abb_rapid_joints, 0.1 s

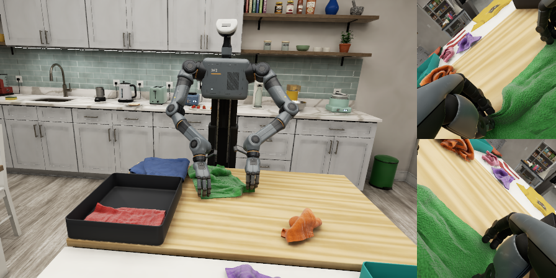R joints 29 19 -55 66 10 -39 44, 614 -61 803, 1 1 -100, 96 28 1, 55, tips 16 11 124, 27 82 125, 6 82 125, -16 83 121. L joints 28 40 -67 86 5 -50 76, 568 152 822, 0 2 -100, -100 -1 0, 1, tips 16 -40 123, 24 -57 125, 6 -58 125, -13 -51 121. Torso joints 800. Base. Camera 1736 33 1388, -96 -7 -28, -8 100 3
T_ROB_R: MoveAbsJ [28.9,19.3,-54.6,65.9,10.1,-39.0,44.2], vmax, fine, tool0;
T_ROB_R: g_MoveTo 54.7;
T_ROB_R: Set_thumb [16.4,11.2,123.7];
T_ROB_R: Set_index [26.8,82.4,124.7];
T_ROB_R: Set_middle [5.6,82.4,124.8];
T_ROB_R: Set_ring [-15.8,82.6,121.1];
T_ROB_L: MoveAbsJ [27.5,40.2,-66.5,86.3,4.6,-49.6,76.4], vmax, fine, tool0;
T_ROB_L: g_MoveTo 1.2;
T_ROB_L: Set_thumb [16.2,-40.2,122.5];
T_ROB_L: Set_index [24.4,-57.4,125.3];
T_ROB_L: Set_middle [5.6,-58.4,125.3];
T_ROB_L: Set_ring [-12.9,-50.5,121.3];
Set_torso [800.2];
Set_base [0.0,0.0,0.0];

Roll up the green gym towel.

T_ROB_R: MoveAbsJ [28.9,19.1,-54.7,65.4,9.9,-38.8,44.3], vmax, fine, tool0;
T_ROB_R: g_MoveTo 54.6;
T_ROB_R: Set_thumb [16.5,11.0,123.7];
T_ROB_R: Set_index [26.7,82.6,124.7];
T_ROB_R: Set_middle [5.6,81.8,124.9];
T_ROB_R: Set_ring [-15.7,82.8,121.1];
T_ROB_L: g_MoveTo 0.0;
T_ROB_L: Set_thumb [21.4,-69.6,107.8];
T_ROB_L: Set_index [22.4,-36.1,115.8];
T_ROB_L: Set_middle [5.6,-47.2,119.8];
T_ROB_L: Set_ring [-13.0,-50.5,120.7];
